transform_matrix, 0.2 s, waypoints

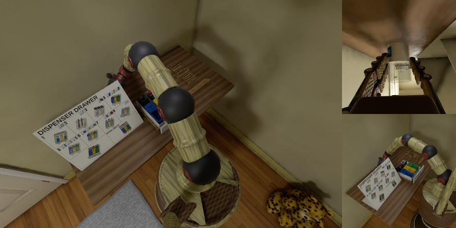R 719 107 50, -2 87 -50, -100 -2 1, 50. Base. Camera 30 147 862, 36 -32 -87, -66 -75 0
matrix: 0.004 -1.000 -0.020 0.719 -0.495 -0.019 0.869 0.107 -0.869 0.006 -0.495 0.050; gripper: 0.050
base: 0.000 0.000 0.000

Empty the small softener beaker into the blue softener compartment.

matrix: 0.002 -1.000 -0.021 0.719 -0.495 -0.019 0.869 0.107 -0.869 0.009 -0.495 0.049; gripper: 0.044
